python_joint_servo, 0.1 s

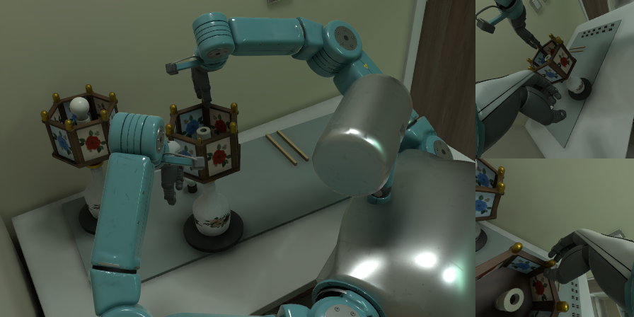R joints 151 10 -97 69 87 -113 93, 598 -119 348, 2 -5 -100, 70 -72 5, 24, tips 15 28 124, 24 66 125, 6 67 125. L joints 122 42 -54 101 106 -94 8, 499 140 312, 0 0 -100, -50 87 0, 24, tips 15 -27 124, 24 -66 125, 6 -66 125. Torso joints 115. Base. Camera 2 682 927, 43 -67 -60, -86 -51 -5
right.servo_j([2.633, 0.177, -1.694, 1.201, 1.520, -1.980, 1.615])
right.gripper.move(0.024)
right.move_thumb(0.015, 0.028, 0.124)
right.move_index(0.024, 0.066, 0.125)
right.move_middle(0.006, 0.067, 0.125)
left.servo_j([2.122, 0.726, -0.938, 1.764, 1.851, -1.638, 0.145])
left.gripper.move(0.024)
left.move_thumb(0.015, -0.027, 0.124)
left.move_index(0.024, -0.066, 0.125)
left.move_middle(0.006, -0.066, 0.125)
torso.move(0.115)
base.move(0.000, 0.000, 0.000)

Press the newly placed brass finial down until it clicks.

right.servo_j([2.645, 0.166, -1.689, 1.157, 1.516, -1.987, 1.580])
right.move_thumb(0.015, 0.027, 0.124)
right.move_middle(0.006, 0.066, 0.125)
left.move_middle(0.006, -0.067, 0.125)
